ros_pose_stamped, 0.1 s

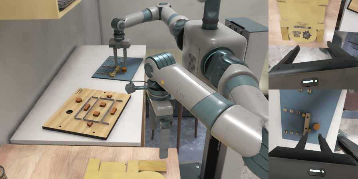R 380 -539 78, 0 1 -100, -94 35 0, 47. L 354 364 207, 0 0 -100, 0 -100 0, 128. Base. Camera 516 980 761, -12 -86 -50, -99 16 -3
right_pose: {position: {x: 0.3804, y: -0.5389, z: 0.0781}, orientation: {x: -0.569, y: 0.822, z: 0.003, w: 0.002}}
right_gripper: {position: 0.0469}
left_pose: {position: {x: 0.3544, y: 0.3639, z: 0.2075}, orientation: {x: 1.000, y: 0.001, z: 0.000, w: 0.002}}
left_gripper: {position: 0.1280}
base: {forward: 0.0000, left: 0.0000, turn_left: 0.000}

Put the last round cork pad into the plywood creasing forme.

right_pose: {position: {x: 0.3609, y: -0.5611, z: 0.0701}, orientation: {x: -0.571, y: 0.821, z: -0.001, w: 0.000}}
left_pose: {position: {x: 0.3545, y: 0.3639, z: 0.2074}, orientation: {x: 1.000, y: 0.001, z: 0.000, w: 0.001}}
base: {forward: -0.0001, left: 0.0000, turn_left: 0.000}
